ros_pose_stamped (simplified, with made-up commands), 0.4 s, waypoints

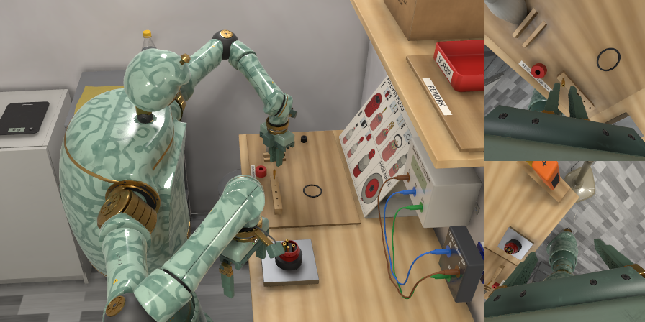R 333 -333 312, 0 0 -100, -50 -87 0, 110. L 396 294 108, -1 -1 -100, 68 -73 0, 18. Base. Camera 386 -1090 1216, -6 78 -63, 100 6 -2
right_pose: {position: {x: 0.3333, y: -0.3334, z: 0.3121}, orientation: {x: -0.966, y: 0.260, z: 0.000, w: 0.001}}
right_gripper: {position: 0.1100}
left_pose: {position: {x: 0.3959, y: 0.2938, z: 0.1085}, orientation: {x: 0.931, y: 0.364, z: -0.005, w: 0.003}}
left_gripper: {position: 0.0179}
base: {forward: 0.0000, left: 0.0000, turn_left: 0.000}

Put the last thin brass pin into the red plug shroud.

right_pose: {position: {x: 0.3336, y: -0.3338, z: 0.3118}, orientation: {x: -0.966, y: 0.260, z: 0.000, w: 0.001}}
left_pose: {position: {x: 0.3962, y: 0.2954, z: 0.0735}, orientation: {x: 0.930, y: 0.367, z: -0.005, w: -0.001}}
base: {forward: -0.0001, left: 0.0000, turn_left: 0.000}
